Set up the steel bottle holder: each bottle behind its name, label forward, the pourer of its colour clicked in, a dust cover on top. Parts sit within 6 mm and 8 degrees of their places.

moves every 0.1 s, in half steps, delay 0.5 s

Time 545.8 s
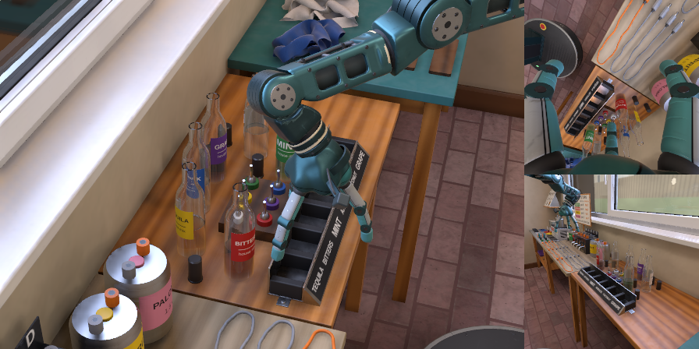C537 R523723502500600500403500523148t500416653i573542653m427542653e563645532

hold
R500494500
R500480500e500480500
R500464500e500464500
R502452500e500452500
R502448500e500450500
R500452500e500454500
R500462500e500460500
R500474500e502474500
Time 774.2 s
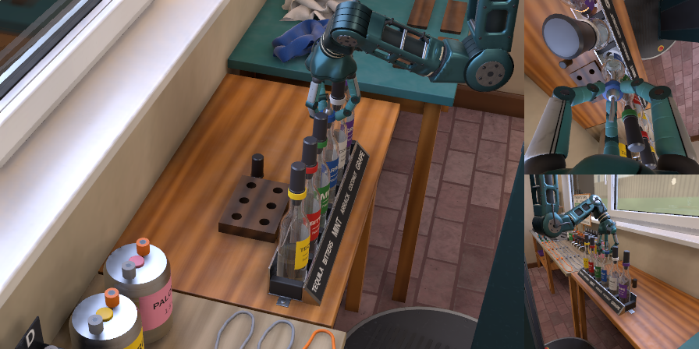C537 R538737606500600500528500404025t500480651i520512651m483510651e606698590

R499510504
R500512502
hold
R502500499
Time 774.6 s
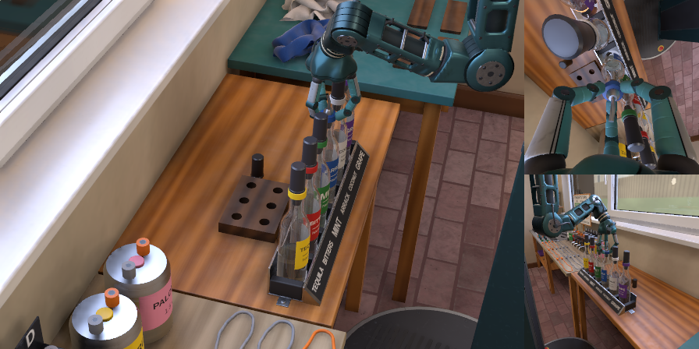C537 R538737606500600500528500404025t500480651i520512651m483510651e606698590

hold
hold
Rt500520490i474485485m526485483
Rt500507497i491495496m510494495
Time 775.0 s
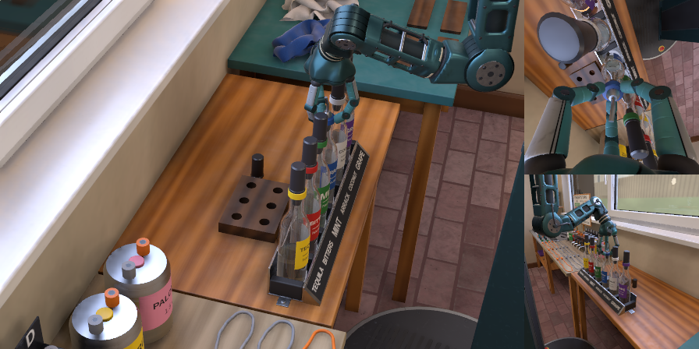C537 R537739607500600500528500404025t500480651i520512651m483510651e607698590

Rt500499500i500500501m499500500
Rt500499500i501500500
R498500501t500499500i501501500m499501500
Rt500498499i501501499m499501499
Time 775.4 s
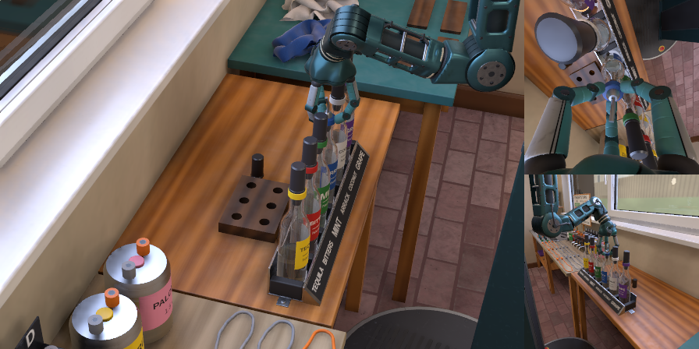C537 R538739606500600500528500404025t500480651i520512651m483510652e607698590

Rt500494500i505503500m494503500
Rt500488500i511506500m488507500
Ri512507501m490506501
Rt500493501i506503501
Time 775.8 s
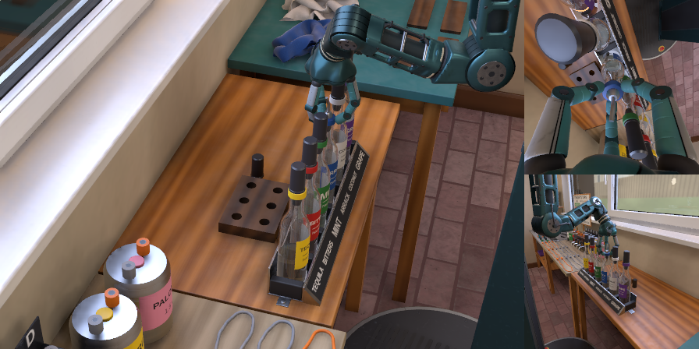C537 R538739606500600500528500404029t500478652i522513652m481511652e607698590

R500496500t500502501i498499501m502499501
R500478500i496498500m503498500
R500454500t500504500i496497500
R500430500i495497500
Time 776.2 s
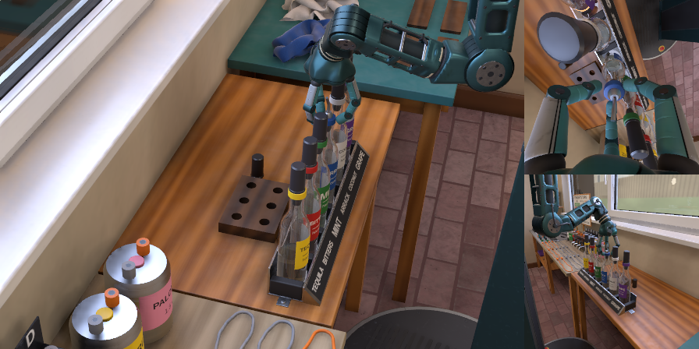C537 R537739607500600500528500404050t500468652i531518652m472516652e606698590

R498420501500498500500i498499500
R493434504500492500500t500504499i496498499m505497499
R487458511500486498500t500501500i498499500m501500500
R479482517500480498500t500499500
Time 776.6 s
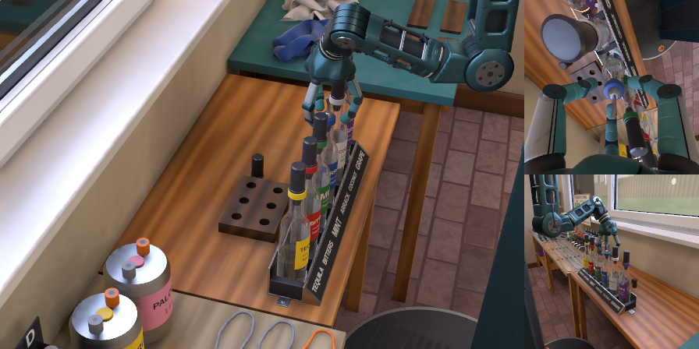C537 R537734607499600500528500404047t500469653i530517652m473515653e605698590

R471500524500476500500
R464522528500478500500t500499500
R459540533500482500500
R456560536500492500500
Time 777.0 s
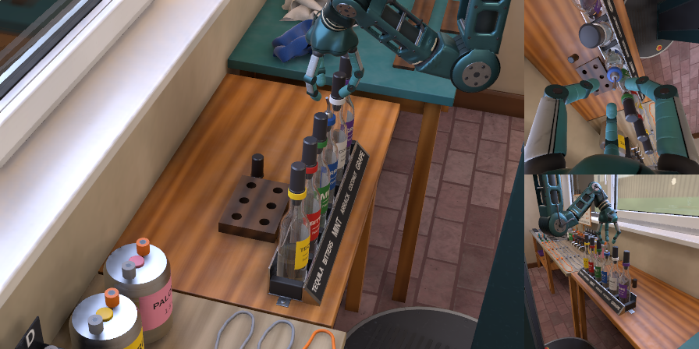C537 R537721607499600500532501405042t500472652i527515652m475514652e598698590

R456576536500504502500
R456586534501512502500
R459588533501516502500
R461588531501512502500
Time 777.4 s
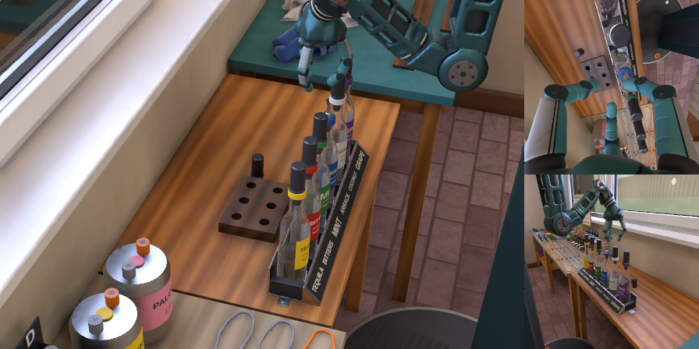C537 R528724614500600500548500412043t500470652i526515652m475515652e594698590

R463590530501508502500
R464592528
R466592528501504502500
R466592527501506502500
